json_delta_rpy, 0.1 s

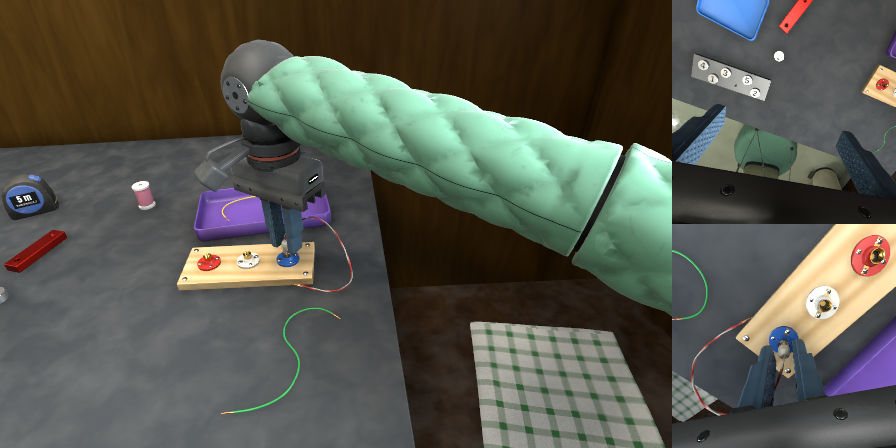R 793 -348 46, 0 0 -100, 69 73 0, 18. L 778 23 309, 0 0 -100, 0 -100 0, 110. Camera 310 -350 394, 82 -11 -56, -17 -98 -5

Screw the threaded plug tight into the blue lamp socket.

{"right": {"position": {"x": 0.0, "y": 0.0, "z": -0.8}, "rotation": {"roll": 0.0, "pitch": 0.0, "yaw": 11.8}}, "left": {"position": {"x": 0.0, "y": -0.1, "z": 0.0}}}
